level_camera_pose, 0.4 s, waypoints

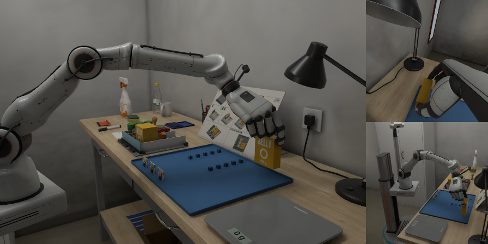R 280 280 937, 36 91 20, 50 0 -87, 54, tips 21 14 177, 21 117 178, 9 62 96, -14 57 86, -30 57 78. Base. Camera 423, 0 23 97, 100 2 0
R570570484536591520550500413054t500500500i500500500m500500500r500500500l500500500 B500500500

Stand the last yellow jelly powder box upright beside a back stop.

R558553494535591520550500413039t501513499i501487499m500500495r500501495l500501496
